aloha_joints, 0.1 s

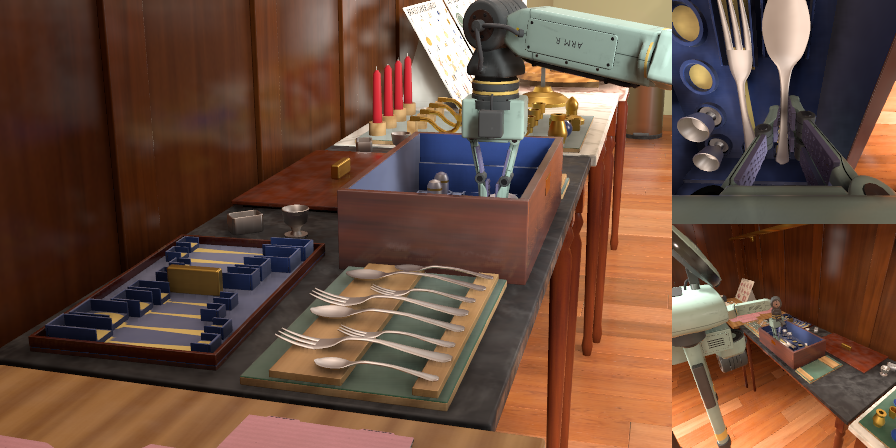R joints -93 101 77 114 75 97 61, 580 244 845, 0 0 -100, -100 -10 0, 9. Torso joints 543. Base. Camera 279 1524 1197, 37 -88 -28, -92 -38 -2
[-1.628, 1.757, 1.341, 1.997, 1.306, 1.699, 1.065, 0.07, 0.543, 0.000, 0.000, 0.000]

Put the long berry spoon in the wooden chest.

[-1.627, 1.751, 1.349, 2.003, 1.313, 1.693, 1.061, 0.00, 0.543, 0.000, 0.000, 0.000]
